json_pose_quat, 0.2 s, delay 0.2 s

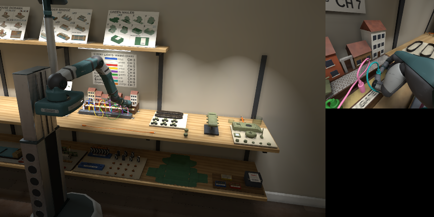R 298 651 48, -27 58 -77, 89 46 4, 1, tips 20 35 107, 18 58 108, 7 45 63. Base. Camera 904 -1370 822, -13 93 -35, 99 15 4
{"arm": {"position": [0.298, 0.651, 0.048], "rotation": [0.283, -0.482, -0.807, -0.191], "gripper": 0.001, "thumb": [0.020, 0.035, 0.107], "index": [0.018, 0.058, 0.108], "middle": [0.007, 0.045, 0.063]}, "base": [0.000, 0.000, 0.000]}

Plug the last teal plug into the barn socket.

{"arm": {"position": [0.297, 0.652, 0.048], "rotation": [0.283, -0.481, -0.807, -0.192], "gripper": 0.013, "thumb": [0.017, 0.026, 0.107], "index": [0.017, 0.068, 0.108], "middle": [0.006, 0.044, 0.073]}, "base": [0.000, 0.000, 0.001]}
